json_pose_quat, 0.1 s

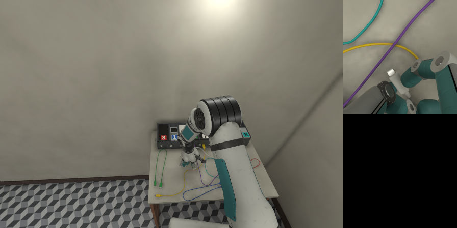R 533 123 32, 0 -23 -97, 2 97 -23, 39, tips 0 28 100, 13 -3 131, 16 22 108, -16 22 109, -12 -3 131. Base. Camera 25 198 922, 72 8 -69, 11 -99 0
{"arm": {"position": [0.533, 0.123, 0.032], "rotation": [0.001, 0.011, 0.993, -0.116], "gripper": 0.039, "thumb": [0.000, 0.028, 0.100], "index": [0.013, -0.003, 0.131], "middle": [0.016, 0.022, 0.108], "ring": [-0.016, 0.022, 0.109], "little": [-0.012, -0.003, 0.131]}, "base": [0.000, 0.000, 0.000]}

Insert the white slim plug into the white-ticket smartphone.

{"arm": {"position": [0.533, 0.123, 0.034], "rotation": [0.000, 0.011, 0.993, -0.117], "index": [0.008, -0.003, 0.128], "ring": [-0.016, 0.022, 0.108], "little": [-0.007, -0.002, 0.128]}}
